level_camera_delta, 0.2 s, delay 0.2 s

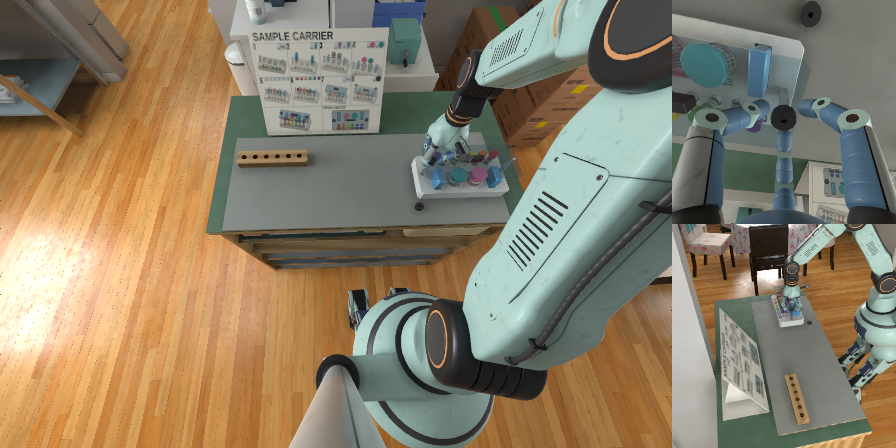R 283 546 418, 1 100 0, -95 1 31, 35, tips 0 -25 147, 22 13 147, -22 13 147. Base. Camera 1493, 0 93 36, 100 0 0

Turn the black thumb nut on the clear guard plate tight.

R500500500499402500493t500506500i495497500m505497500 B500500500
